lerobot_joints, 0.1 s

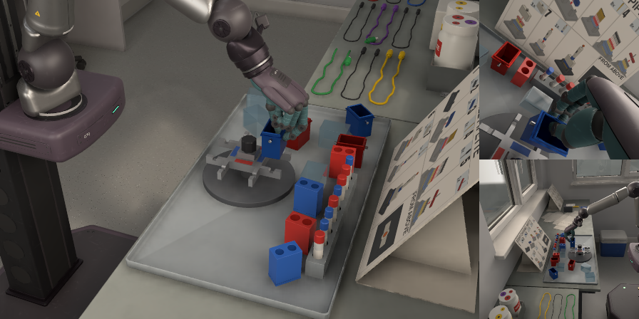R joints 15 21 13 95 -4 30 -2, 598 -18 142, -6 0 -100, 100 1 -6, 0, tips 15 39 124, 24 52 125, 6 53 125, -10 42 56, -22 42 51. Torso joints 549. Base. Camera 882 -968 778, -30 76 -58, 93 36 -1
{"j1.pos": 15.2, "j2.pos": 21.3, "j3.pos": 13.4, "j4.pos": 95.5, "j5.pos": -4.3, "j6.pos": 30.5, "j7.pos": -1.8, "grip.pos": 0, "thumb_x.pos": 15.0, "thumb_y.pos": 39.4, "thumb_z.pos": 123.9, "index_x.pos": 23.7, "index_y.pos": 52.5, "index_z.pos": 125.1, "middle_x.pos": 5.6, "middle_y.pos": 53.4, "middle_z.pos": 124.7, "ring_x.pos": -10.0, "ring_y.pos": 41.8, "ring_z.pos": 56.3, "little_x.pos": -21.8, "little_y.pos": 41.7, "little_z.pos": 51.0, "t1.pos": 548.9, "forward.pos": 0.0, "left.pos": 0.0, "turn_left.pos": 0.0}

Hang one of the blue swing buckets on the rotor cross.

{"j1.pos": 13.1, "j2.pos": 23.1, "j3.pos": 12.3, "j4.pos": 96.3, "j5.pos": -6.0, "j6.pos": 27.8, "j7.pos": 0.6, "grip.pos": 0, "thumb_x.pos": 16.2, "thumb_y.pos": 51.7, "thumb_z.pos": 119.8, "index_x.pos": 22.2, "index_y.pos": 46.1, "index_z.pos": 122.8, "middle_x.pos": 5.4, "middle_y.pos": 48.0, "middle_z.pos": 122.0, "ring_x.pos": -10.1, "ring_y.pos": 42.1, "ring_z.pos": 56.1, "little_x.pos": -21.2, "little_y.pos": 41.3, "little_z.pos": 51.3, "t1.pos": 549.0, "forward.pos": 0.0, "left.pos": 0.1, "turn_left.pos": 0.0}
